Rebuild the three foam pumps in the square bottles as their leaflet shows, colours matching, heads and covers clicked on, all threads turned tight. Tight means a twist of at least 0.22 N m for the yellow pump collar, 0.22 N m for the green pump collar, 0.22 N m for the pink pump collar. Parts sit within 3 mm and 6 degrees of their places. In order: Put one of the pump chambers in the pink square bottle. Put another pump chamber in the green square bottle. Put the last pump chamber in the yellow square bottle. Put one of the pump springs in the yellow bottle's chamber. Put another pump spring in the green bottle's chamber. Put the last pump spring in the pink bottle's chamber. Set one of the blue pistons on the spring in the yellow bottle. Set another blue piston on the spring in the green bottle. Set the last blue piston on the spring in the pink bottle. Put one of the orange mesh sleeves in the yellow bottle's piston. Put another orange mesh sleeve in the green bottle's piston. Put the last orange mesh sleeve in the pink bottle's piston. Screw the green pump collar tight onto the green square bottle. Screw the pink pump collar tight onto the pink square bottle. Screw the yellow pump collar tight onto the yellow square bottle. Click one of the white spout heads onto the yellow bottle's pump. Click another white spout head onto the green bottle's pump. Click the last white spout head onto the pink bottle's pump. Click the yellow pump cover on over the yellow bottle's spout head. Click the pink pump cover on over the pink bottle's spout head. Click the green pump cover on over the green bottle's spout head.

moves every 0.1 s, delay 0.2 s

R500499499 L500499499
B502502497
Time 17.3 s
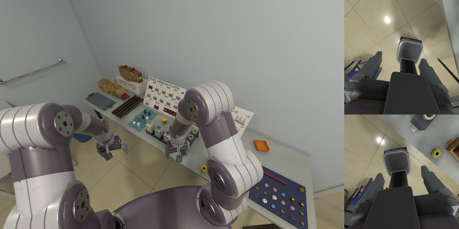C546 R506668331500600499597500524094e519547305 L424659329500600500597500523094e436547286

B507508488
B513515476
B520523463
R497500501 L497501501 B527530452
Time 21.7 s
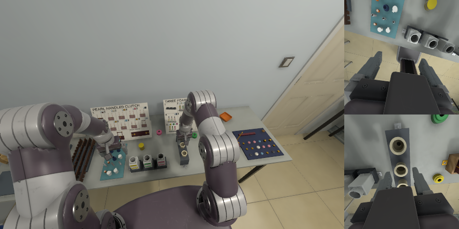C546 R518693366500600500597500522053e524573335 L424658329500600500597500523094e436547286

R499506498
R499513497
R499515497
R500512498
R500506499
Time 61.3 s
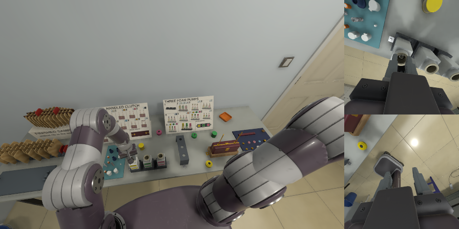C546 R607655301500600500590500456053e567543284 L435694338500600500595500531022e438573311

L499495499
L496491499
L483489499500499500500
L467491501500498500500
L455499502500498500500
L451508501500498500500
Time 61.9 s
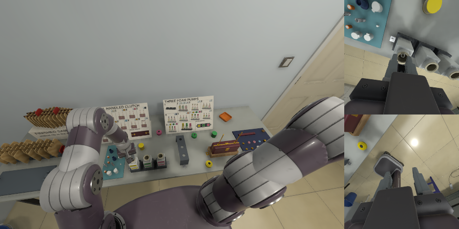C546 R607655301500600500590500456053e567543284 L430691338500600500595500532022e433570309

L450515501500498500500
L451519501500498501500
L454524502501498501500
L459526501
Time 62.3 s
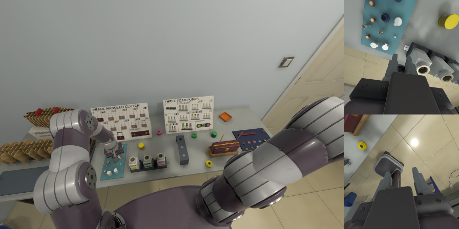C546 R607655301500600500590500456053e568543284 L411695339501600500594499534022e419577310

L470526500500499501500
L482522500500499501500
L492513499
hold
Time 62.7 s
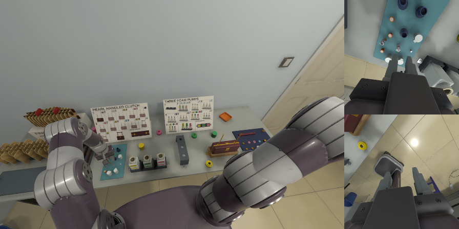C546 R607655301500600500590500456053e568543284 L396705340501600500593499536022e411588311

L500500499
hold
hold
hold
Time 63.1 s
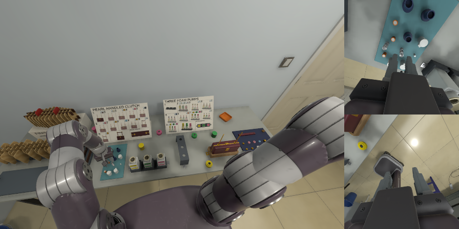C546 R607655301500600500590500456053e567543284 L395708340500600500593500537022e410589311

L499507499
L499514499
L500516499
L500513499
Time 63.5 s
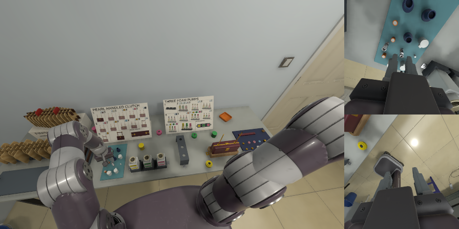C546 R607655301500600500590500456053e567543284 L394711340500600500593500537022e410592312

L500507499
hold
L500499499
hold
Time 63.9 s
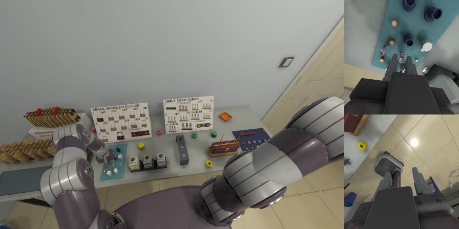C546 R607655301500600500590500456053e568543284 L395715340500600500593500537022e409595312

L500499499500500500487
hold
hold
hold
hold
